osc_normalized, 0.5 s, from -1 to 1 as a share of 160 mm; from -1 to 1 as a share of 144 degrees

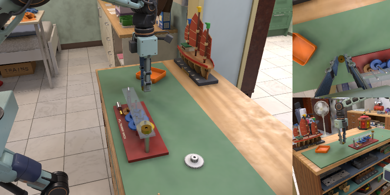R 567 64 65, 0 0 -100, 3 -100 0, 24. Base. Camera 378 -682 465, 21 83 -51, 97 -26 -2

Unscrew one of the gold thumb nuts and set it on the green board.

[0.002, 0.003, -0.158, -0.001, 0.002, -0.001, 0.78, 0.000, 0.000, 0.000]
